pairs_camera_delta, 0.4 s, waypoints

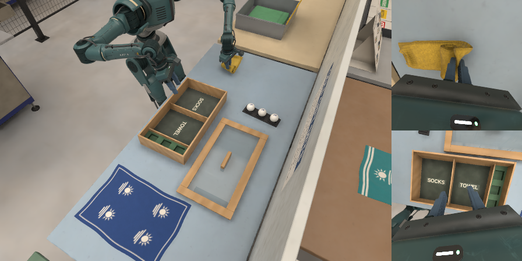R -88 -198 1107, 43 59 68, -14 79 -60, 50. L 203 -399 1515, 14 49 86, -65 71 -29, 8. Base. Camera 1009, -2 -61 -80

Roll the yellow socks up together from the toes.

R: position x=+0 y=+0 z=+0 | L: position x=+11 y=-25 z=-5 rotation rx=-12.6 ry=-13.0 rz=-1.5 grip=-2 | base forward=+0 left=+0 turn_left=+0.0
